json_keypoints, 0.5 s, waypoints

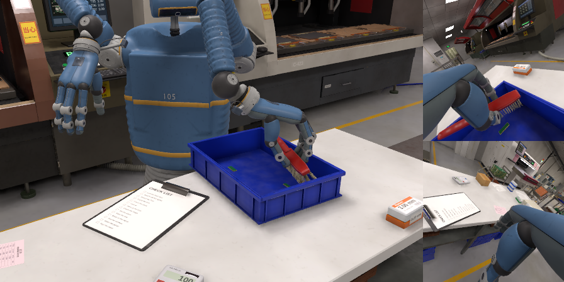R 571 -158 197, 0 0 -100, 100 0 0, 154, tips 26 -17 196, 37 167 198, 7 168 200, -22 168 194. L 591 526 115, 1 28 -96, 31 -91 -26, 32, tips 27 -46 197, 37 -104 199, 7 -104 199, -22 -102 194. Camera 1810 494 676, -91 -17 -39, -18 98 -1
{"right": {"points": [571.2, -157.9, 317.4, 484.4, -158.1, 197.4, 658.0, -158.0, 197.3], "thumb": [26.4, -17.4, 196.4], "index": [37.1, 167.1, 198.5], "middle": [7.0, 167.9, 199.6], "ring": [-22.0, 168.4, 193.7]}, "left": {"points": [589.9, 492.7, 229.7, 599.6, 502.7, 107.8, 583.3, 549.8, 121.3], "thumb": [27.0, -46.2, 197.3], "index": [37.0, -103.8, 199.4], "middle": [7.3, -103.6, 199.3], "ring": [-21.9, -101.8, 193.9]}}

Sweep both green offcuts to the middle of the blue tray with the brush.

{"right": {"points": [570.9, -157.6, 317.7, 484.0, -157.8, 197.8, 657.6, -157.8, 197.6], "thumb": [26.3, -17.3, 196.4]}, "left": {"points": [591.5, 476.9, 177.0, 598.1, 491.5, 56.7, 588.3, 525.5, 65.8], "thumb": [24.4, -70.3, 190.2], "index": [36.8, -88.1, 194.6], "middle": [7.1, -96.2, 196.0], "ring": [-22.2, -97.3, 192.1]}}
